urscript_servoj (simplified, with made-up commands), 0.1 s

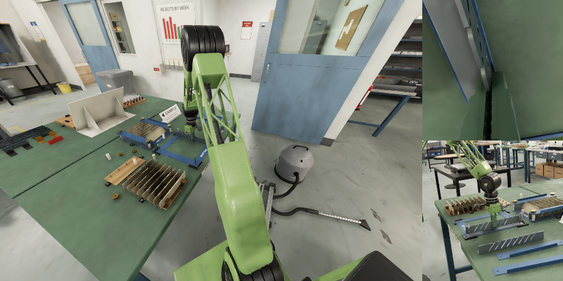R joints 7 38 105 1 37 134, 828 -91 8, 0 1 -100, -62 78 0, 3. Torso joints 542. Base. Camera 18 156 628, 72 -35 -60, -44 -90 0
servoj([0.1202, 0.6589, 1.8390, 0.0129, 0.6410, 2.3369])
rq_move(248)
set_torso([0.542])
set_base([0.000, 0.000, 0.0000])

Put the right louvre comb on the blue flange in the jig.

servoj([0.1202, 0.6594, 1.8386, 0.0121, 0.6413, 2.3379])
rq_move(211)
set_base([0.000, 0.000, 0.0002])
